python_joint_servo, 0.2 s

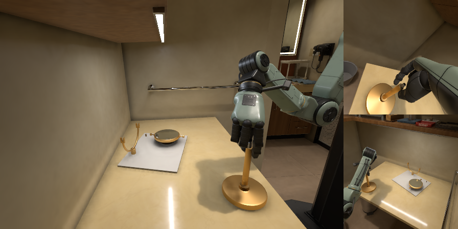R joints -1 17 111 30 -100 -40, 594 118 161, 2 2 -100, 60 80 3, 0, tips 7 42 148, 36 66 150, 8 53 83, -14 51 75. Torso joints 668. Base. Camera 886 499 426, -17 -93 -33, -98 19 -4
arm.servo_j([-0.011, 0.305, 1.933, 0.520, -1.752, -0.691])
arm.gripper.move(0.000)
arm.move_thumb(0.007, 0.042, 0.148)
arm.move_index(0.036, 0.066, 0.150)
arm.move_middle(0.008, 0.053, 0.083)
arm.move_ring(-0.014, 0.051, 0.075)
torso.move(0.668)
base.move(0.000, 0.000, 0.000)

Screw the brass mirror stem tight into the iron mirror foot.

arm.move_thumb(0.016, 0.051, 0.148)
arm.move_index(0.030, 0.057, 0.147)
arm.move_ring(-0.013, 0.051, 0.075)
